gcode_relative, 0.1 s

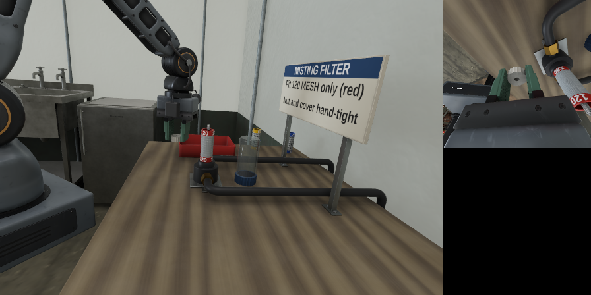R 410 -127 104, 0 1 -100, 33 -94 -1, 31. Base. Camera -89 -548 264, 84 47 -28, 51 -86 8

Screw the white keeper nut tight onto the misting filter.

G91 G1 X0.3 Y-5.9 Z12.2 A0.0 B0.0 C11.8 S21.4
